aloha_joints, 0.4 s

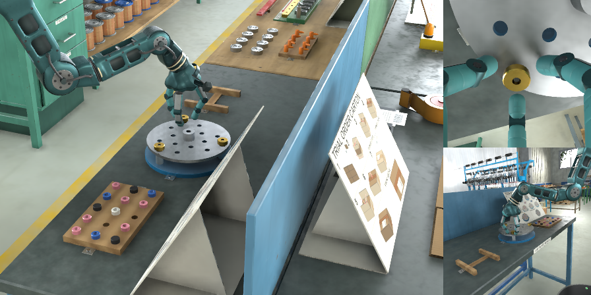R joints -1 14 92 -7 -67 -170, 529 -5 68, 0 0 -100, -99 15 0, 44, tips 0 -30 152, 26 15 152, -26 15 152. Torso joints 794. Base. Camera -132 -1537 940, 39 77 -50, 89 -45 1
[-0.017, 0.251, 1.611, -0.117, -1.175, -2.968, 0.30, 0.000, -0.030, 0.152, 0.026, 0.015, 0.152, -0.026, 0.015, 0.152, 0.794, 0.000, 0.000, 0.000]

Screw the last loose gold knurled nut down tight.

[-0.017, 0.252, 1.611, -0.117, -1.175, -2.968, 0.21, 0.000, -0.024, 0.152, 0.020, 0.012, 0.152, -0.020, 0.012, 0.152, 0.794, 0.000, 0.000, 0.000]
